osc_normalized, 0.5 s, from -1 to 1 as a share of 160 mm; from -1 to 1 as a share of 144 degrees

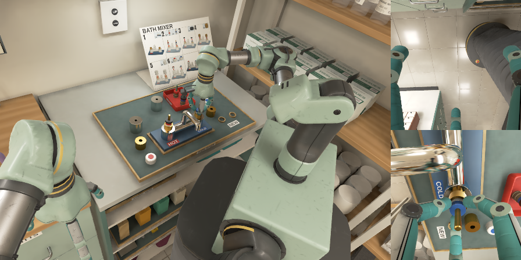R 364 -413 116, -1 0 -100, 46 -89 0, 24, tips 0 -16 146, 18 11 147, -19 11 147. L 379 247 271, 0 0 -100, 0 -100 0, 142, tips 0 82 147, 71 -41 147, -71 -41 147. Base. Camera 115 401 818, 21 -69 -69, -90 -42 14

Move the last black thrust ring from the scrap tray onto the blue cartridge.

[0.268, -0.238, 0.281, 0.000, -0.003, -0.003, 0.22, 0.000, -0.111, 0.000, 0.082, 0.041, 0.000, -0.079, 0.046, 0.002, 0.000, 0.000, 0.000, 0.000, 0.000, 0.000, -1.00, 0.000, 0.000, 0.000, 0.000, 0.000, 0.000, 0.000, 0.000, 0.000, 0.000, 0.000, 0.000]
